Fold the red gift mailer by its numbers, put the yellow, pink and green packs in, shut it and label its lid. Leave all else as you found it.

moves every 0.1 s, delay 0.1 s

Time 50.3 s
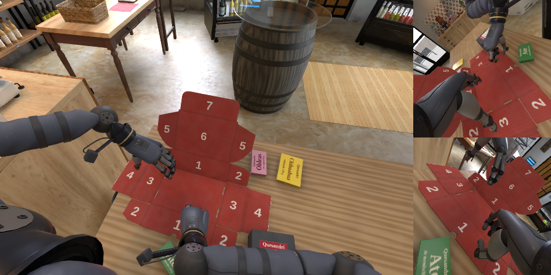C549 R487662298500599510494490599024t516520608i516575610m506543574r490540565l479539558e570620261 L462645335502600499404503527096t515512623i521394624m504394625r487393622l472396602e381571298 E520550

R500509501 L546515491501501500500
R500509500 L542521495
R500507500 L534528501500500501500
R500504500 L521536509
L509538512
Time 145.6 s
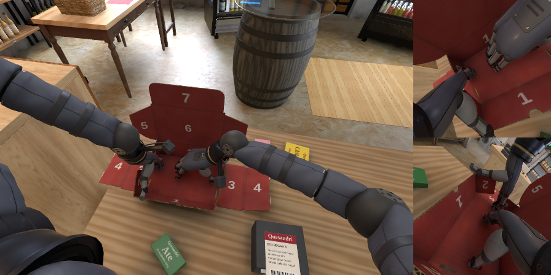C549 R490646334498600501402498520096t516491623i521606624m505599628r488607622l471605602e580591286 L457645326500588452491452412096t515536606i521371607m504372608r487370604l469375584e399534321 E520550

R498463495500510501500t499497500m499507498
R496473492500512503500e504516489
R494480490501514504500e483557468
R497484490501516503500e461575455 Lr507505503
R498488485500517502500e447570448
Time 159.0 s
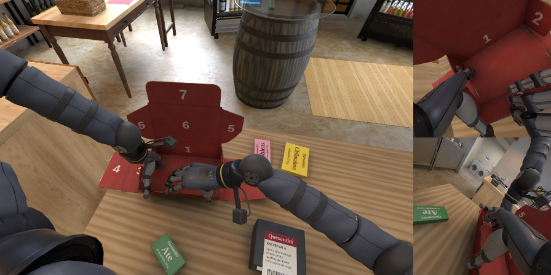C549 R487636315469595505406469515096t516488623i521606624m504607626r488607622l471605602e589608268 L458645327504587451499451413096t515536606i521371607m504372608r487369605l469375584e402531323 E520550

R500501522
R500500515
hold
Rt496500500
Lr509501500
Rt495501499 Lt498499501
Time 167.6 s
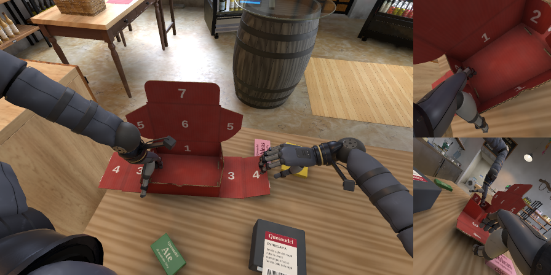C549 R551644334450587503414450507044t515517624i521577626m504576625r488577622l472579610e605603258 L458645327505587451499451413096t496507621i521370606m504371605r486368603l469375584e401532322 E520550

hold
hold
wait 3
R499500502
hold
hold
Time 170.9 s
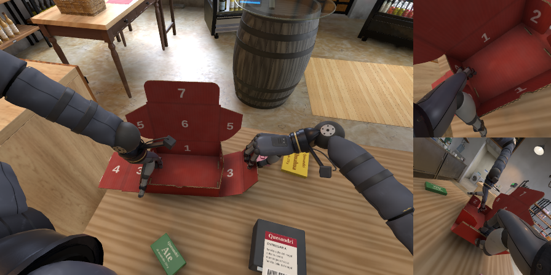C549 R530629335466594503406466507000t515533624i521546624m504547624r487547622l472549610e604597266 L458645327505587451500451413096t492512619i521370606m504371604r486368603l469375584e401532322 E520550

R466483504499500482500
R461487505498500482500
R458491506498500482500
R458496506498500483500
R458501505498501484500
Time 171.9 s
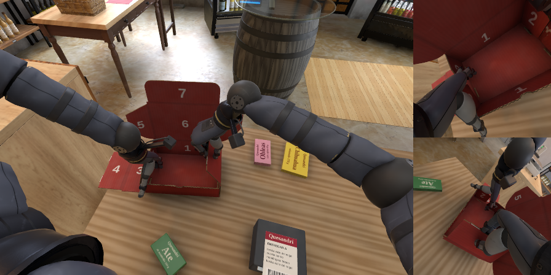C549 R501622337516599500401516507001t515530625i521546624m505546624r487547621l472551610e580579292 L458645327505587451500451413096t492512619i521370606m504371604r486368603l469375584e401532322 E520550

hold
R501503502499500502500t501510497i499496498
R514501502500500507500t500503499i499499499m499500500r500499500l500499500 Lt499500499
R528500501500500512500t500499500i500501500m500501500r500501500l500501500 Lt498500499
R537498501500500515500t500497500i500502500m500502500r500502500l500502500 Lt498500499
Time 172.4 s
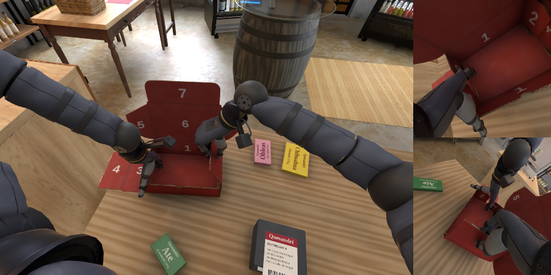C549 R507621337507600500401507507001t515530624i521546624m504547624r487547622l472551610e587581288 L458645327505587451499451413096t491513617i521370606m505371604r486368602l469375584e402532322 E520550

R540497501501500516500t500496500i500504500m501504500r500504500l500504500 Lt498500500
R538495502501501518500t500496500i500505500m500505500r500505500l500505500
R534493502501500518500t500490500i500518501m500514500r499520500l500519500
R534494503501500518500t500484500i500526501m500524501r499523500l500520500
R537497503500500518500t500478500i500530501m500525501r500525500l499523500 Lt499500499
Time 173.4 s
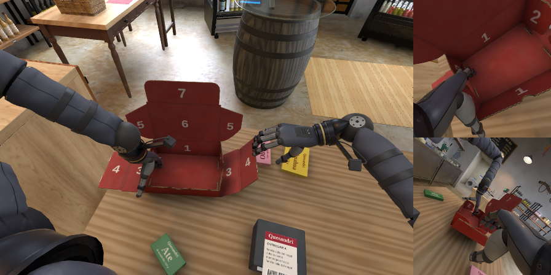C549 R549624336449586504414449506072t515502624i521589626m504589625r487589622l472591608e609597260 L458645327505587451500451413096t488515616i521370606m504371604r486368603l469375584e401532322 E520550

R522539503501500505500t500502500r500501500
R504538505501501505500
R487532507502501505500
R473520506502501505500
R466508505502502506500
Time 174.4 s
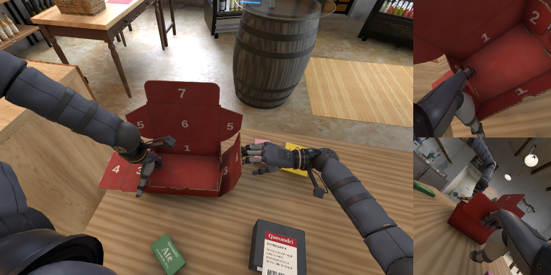C549 R529639339428568515432427505070t515504624i521589626m504589625r487590622l473592608e593613258 L458646327505587451500451413096t487517615i521370606m504371604r486368603l469375584e402532322 E520550

R465495504502502506500
R466494504501502505500
R467493503501501504500
R468494503i500503499
R471497502500501500500i500503499
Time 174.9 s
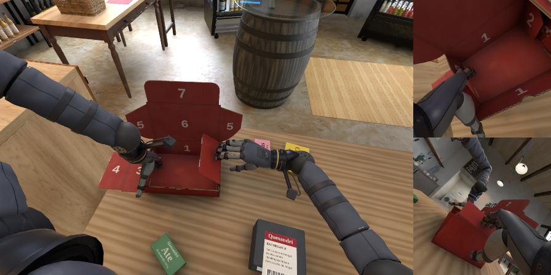C549 R512635340423561519439421504070t515504624i521589625m503589626r487590622l473592608e585617259 L458646327505587451500451413096t487517615i521370606m504371604r485368603l469375584e401532322 E520550

R483499502
Ri501501500m501500500
R499502502
Ri500499501
Rm501500499
R497502502500500497500t500505500i500494500m500495500r500495500l500495501 Lt499500500
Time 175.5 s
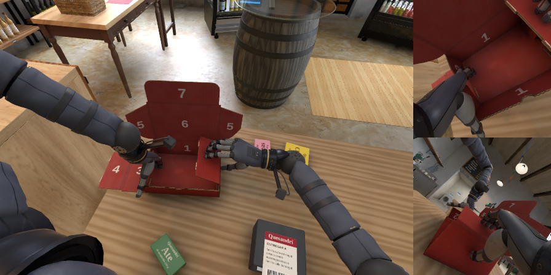C549 R508634340423561520439421505071t515504624i521591625m504590626r487590622l473592608e584617259 L458646327505587451500451413096t487517615i521370606m504371604r486368603l469375584e402532322 E520550

R496503503500500493500i500496500 Lt498500499
R496504504500501489500t500499500i500496500m500495500r500495500l500495500
R496504504500502488500t500499500i500495500m500495500r500495500l499496500
R496505504501502487500t500507500i500497500m500499500r500497500 Lt499500500
R496507504501502485500t500509500i500497500m500499500
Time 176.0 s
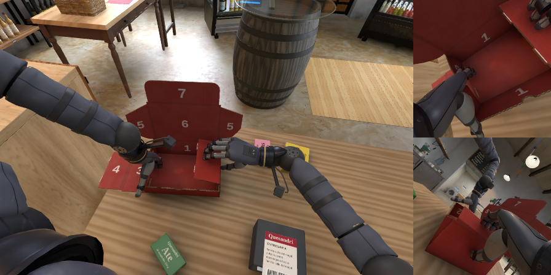C549 R507635340434572522427432505065t515505624i521586625m504585625r487583622l473584609e588614261 L458646327505587451500451413096t486518614i521370606m504371604r486368602l469375584e402532322 E520550

R496507505502502484500t500509500i500497500m500499500r500498500l500499500 Lt499500499
R496507505502502484500t500507500i500495500m500498500r500497500l500498500 Lt499501499
R496507504502502484500i500493500m500497500r500496500l500497500
R497505503501501490500t499505500m500497500l500497500
R498505503i499494500r500498500
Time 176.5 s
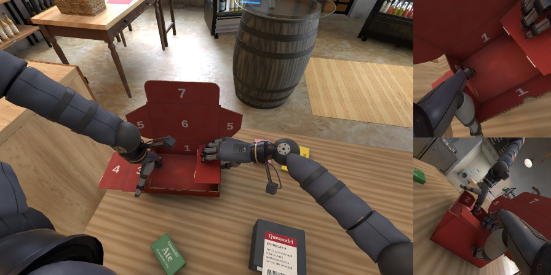C549 R506638341457586527411454506056t516513625i521584625m504583625r487579622l472581609e593607266 L458646327505587451500451413096t484518613i521370606m504371604r486368602l469375584e402532322 E520550

hold
R499502503500500500500 L499502503500500500500
hold
L500501501
Ri500495500 Lt500498501
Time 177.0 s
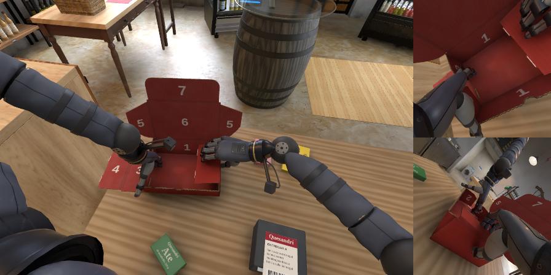C549 R506638341458587527411455506054t515513625i521583625m504582625r487578622l472580609e594606265 L458646327505588453500453412096t484519613i521370606m505371605r485368603l469375584e402532321 E520550

Lt499498501
R500502500 Lm500501501
R500503500499500500500 L500503498497500499500
R501504499498500501500 L499506494494500499500t499501499r501500500
R500506498499500500500 L499509491493500499500t499498500
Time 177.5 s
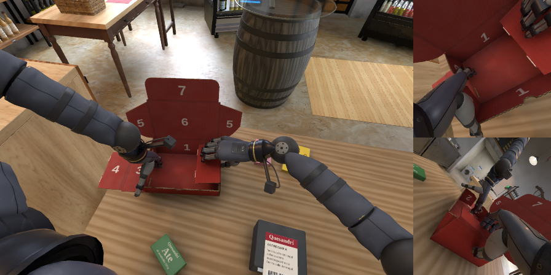C549 R506638341457586527411455506054t514513625i521582625m504581625r487578622l472580609e593607265 L458645327505587451500451413096t483517613i521370606m505370604r485367602l469375584e402531322 E520550

R499508499500501493500t502504499 Lm500502502r501502502
R499510501501501487500m500498500 L498510492
R499512502503502485500t502503500i501495500 L498509493493500499500t500499501
R500515503503502486500t500503500i501496500m500498500 Lt500500501
R502518504503502486500 Li500502501
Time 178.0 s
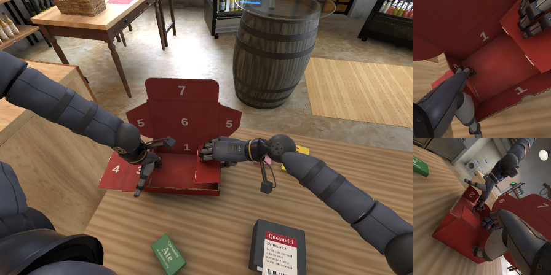C549 R506638342471590532406467507054t516515624i520585625m504583625r487578622l472580609e595602270 L458646327505587451500451413096t482515614i521368605m505367602r485365601l469375584e402532323 E520550

R503521504503502485500 Li500501501
R504523504503502486500
R506525505503501488500
R508526506503502489500
R509527506502502490500
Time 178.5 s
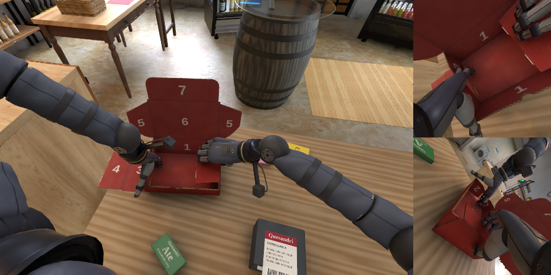C549 R506638344483589542402479506059t516516624i519593624m503587624r487578622l472580609e596600272 L458646327505587451499451413096t483516613i521368604m505366601r485364600l469375584e402532323 E520550

R510527506502502492500 Li500501501
R512528506501502494500
R513527506501503496500
R513526506501503497500 Lr500504503
R513524506500503497500
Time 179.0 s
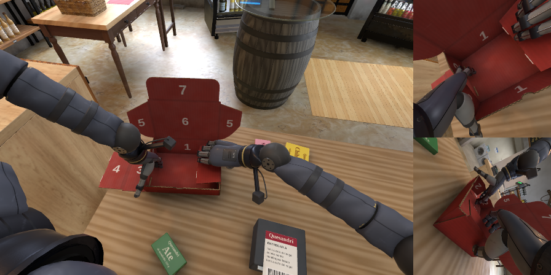C549 R507640344482584551403476505062t515518624i519597623m502592625r487578622l472580609e598603267 L458646327505587451499451413096t483516613i521368605m505366601r485364600l469375584e402532323 E520550

R513523506498502497500
R512522507498502496500
Rr500499500
hold
R501502504499500500500 L501502504499500500500
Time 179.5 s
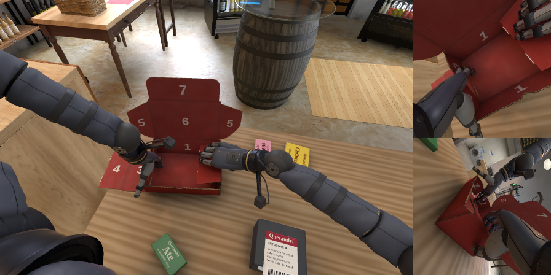C549 R508641344478582553404471505063t515518624i520598623m503593625r487578622l472580609e599604266 L458646327505587451499451413096t483516613i521368605m505366601r485364600l469375584e402532323 E520550

hold
Rt500502500i501486501m501493500 Lm500501501r501501501
Rt501505500m500497500 Lt500498501r501499500
R502506501
L500502499
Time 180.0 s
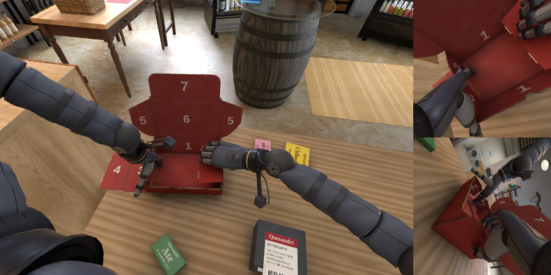C549 R507639344476581553405470504058t515514624i521591625m504585626r487577622l472580609e599604264 L458645327505587452499452412096t483516614i521369605m505370604r485367603l469375584e402532322 E520550

R505513502498501495500 L499505497497500500500r500501501
R510523504497502491500 L498508493494499500500
R513527505497502491500t500503500i500488501m501496500 L497510492493499500500
R512526505496502495500 Lm500504503r500505504
R510525505496502497500 L498510496i500501501m499504504r500504503
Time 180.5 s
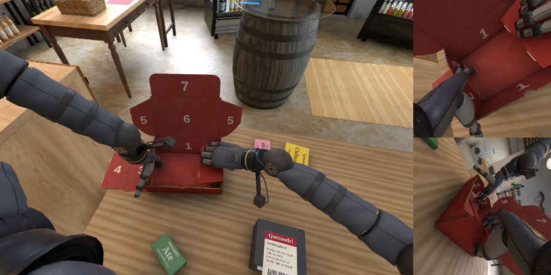C549 R509641345480582554404473505060t515518624i520596624m502590625r487577622l472580609e598604266 L458646327505587451499451413096t483515614i521367604m506365601r486364600l469375584e402532323 E520550

R510524505496502497500 L499510497493499500500
R510523505496502496500m502490500 Lm499503503
hold
hold
L498509497
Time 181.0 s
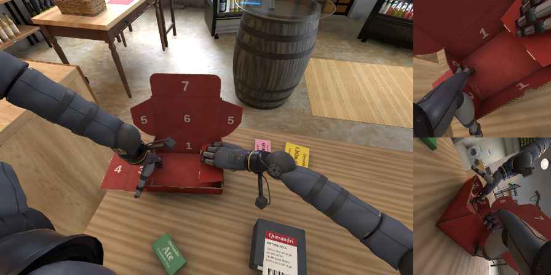C549 R509641345477581554405469506061t515518624i520597624m502591625r487578622l472580609e599605264 L458646327505587452499452412096t483515614i521367604m506367602r486364600l469375584e402532323 E520550

hold
R501503504499500500500 L501502504499500500500
hold
Rt500502500i501486501m501493500 L501502502r500501501
Rt501505499m500497500 Lm500499500r500499500
hold
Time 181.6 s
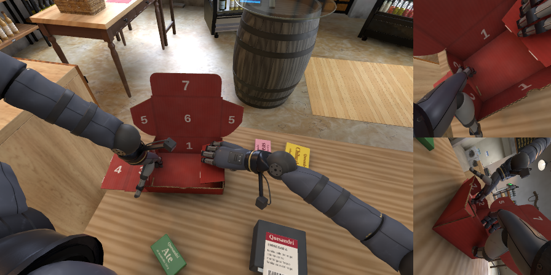C549 R508640344475581554406467505058t515514625i520591625m504585625r487577622l472580609e599605263 L458646327505588453499453412096t483515614i521368605m506370604r485367603l469375584e402532321 E520550

Lm500501501r500500501
R505513503498501495500 L499505498495499500500m500501501r500501501
R509522504497501491500 L498509495492499500500
R510523504496501492500 L497510495492499499500
R509523505496502495500t500502500m501493500 Lm500502502
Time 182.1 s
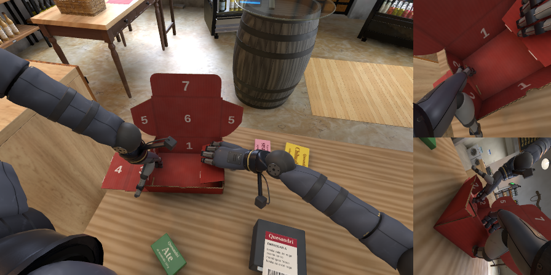C549 R509641345478582554404471505059t516517624i519594625m502588625r487577622l472580609e598604265 L458646327504587451500450413096t483515614i521366604m506367602r486364601l469375584e403532324 E520550

Ri502485501
R508521505497501496500
L498510496i500501501
hold
Lr499502502
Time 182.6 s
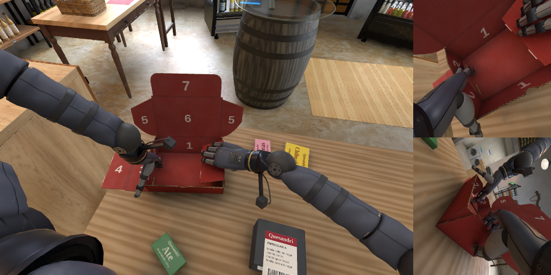C549 R509641345477581554405469505059t516518624i519595624m502589625r487577622l472580609e599605264 L458646327505587451499451413096t483515614i522366604m507367602r486364600l469375584e402532323 E520550

R507519505 L498506497i500501500m500501501r500501501
R506518504 L498502497i500501500m500500501r500501500
R506516504497501495500 L498495497t500502499i499500500m500501500r500501500l500499498
R505514503498501496500 L499486498t500504498i500499500
R505513503 L501479501t500505497
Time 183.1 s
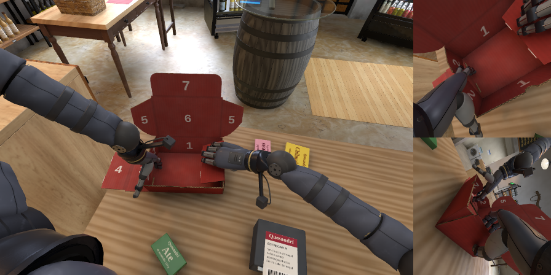C549 R509641344476581554405469505059t516518624i520594624m502589625r487577622l472580609e599605263 L458644325505585447500447415096t483516614i521366604m508367602r486365600l470376584e402528321 E520550

R505511502498501496500t500501500i501485501 L501477502t506510497i500502502m498501503r501501502l499498498
L501479509503501501500t518517493i500503502m497501505r501503504
L502481515509503502500t522516494i500503502m497502505
L503484519513504503500t520510496i500502502m498502504r501503502
L503487520514504503500t513503499r501502501
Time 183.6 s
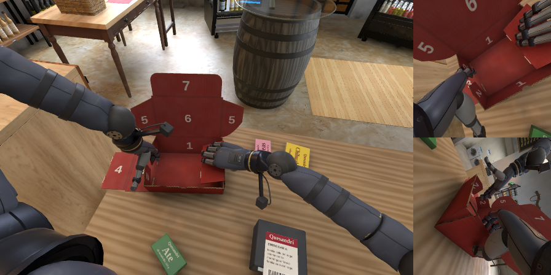C549 R509641344477581554405469506059t516517624i520593624m503588625r487577622l472580609e599605263 L458632329503589454498454411096t502535606i522369606m505369607r487368604l469374583e400521316 E520550

L502493514509502502500t508501500l500500501
L502498507t506500500
hold
Li500501500
Lt501500500
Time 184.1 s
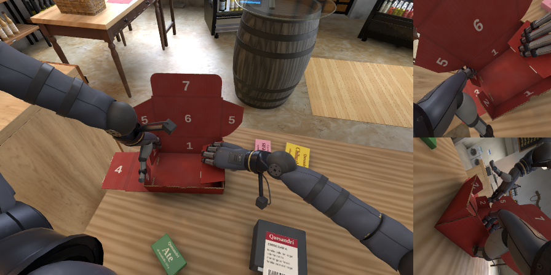C549 R509641344477581554405469506059t516517624i520593624m503588625r487577622l472580609e599605263 L458629334500593464497464407096t515536606i521371607m504370608r487369605l469376585e400521315 E520550

hold
L501501501
L501500500
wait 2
R505509503 L501508501
R505506502e501496503 L500515501
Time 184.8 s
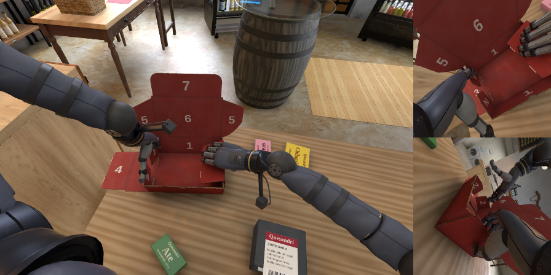C549 R509641344477581554405470506058t515516624i520592625m503587625r487577622l472580609e599605263 L458630334500593464497464407096t515536606i521371607m504370608r487369605l469376585e400521316 E520550

R504504502t500503500i501488501m501495500 L500518501
R504503502 L500519501
R502503500499500498500 L500520500
L501519499r501500500
L501517499
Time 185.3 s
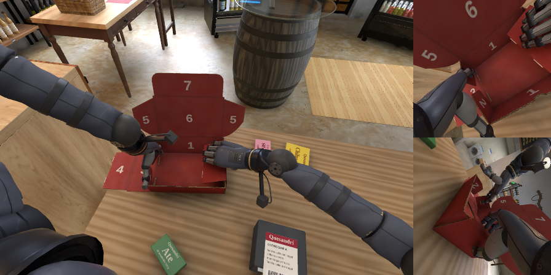C549 R510640344478582553405471506058t515514624i520590625m503584625r487577622l472580609e599604263 L458640333499593464497464407096t515536606i521371607m505370608r487369605l469376585e402528320 E520550

L502514498498498499500
L504507495494495497500
L505501492490493495500m498500500r501500500
L505498491489493494500
L504499491488493495500r502501500e503493500
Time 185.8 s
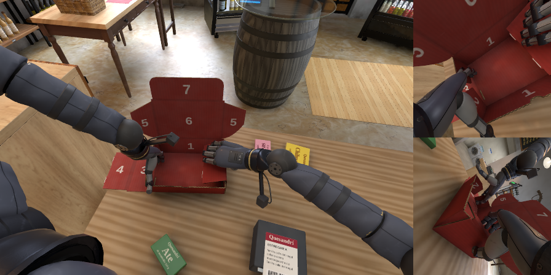C549 R510640344478582553405471506057t515514624i520590625m503584625r487577622l472580609e599604263 L461643330508588454502453412096t515536606i521371607m505369608r485367603l469376585e402530321 E520550

L502504492491496498500m497500500e510497505
R502504501 L501510495495499501500r505504503e511502508
Rt502505499 L499514495497500502500r505505504
L498515495498501502500m496500501r506505504
L498514495m496499502r506505504
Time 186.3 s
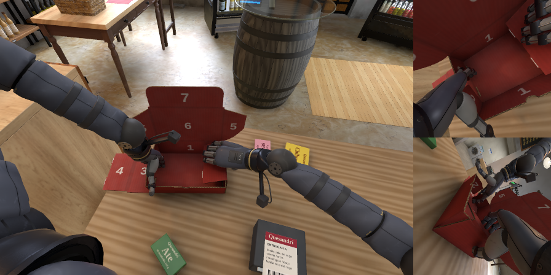C549 R510640345479582553404471506057t515515624i520590625m503584625r487577622l472580609e599604264 L461645328508586450504450414096t515536606i521371607m505371606r486368603l469376585e406530325 E520550

Lr506505503
L497511495493499499500
Rt502504500 Lm496497503l500499499
Lt493497504m496496503
Lt489486511m498498502
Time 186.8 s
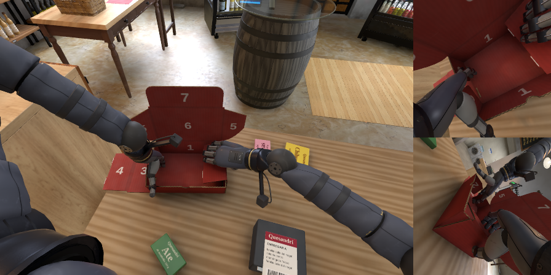C549 R510640345479582554404471506057t516515624i520590625m503583625r487577622l472580609e599604264 L461645328507588452505452412096t513536607i521371607m505372607r486369604l469375584e407530325 E520550

Lt489477514
Lt490476510
Lt494480506
Lt496479504
Lt494482504m498499502
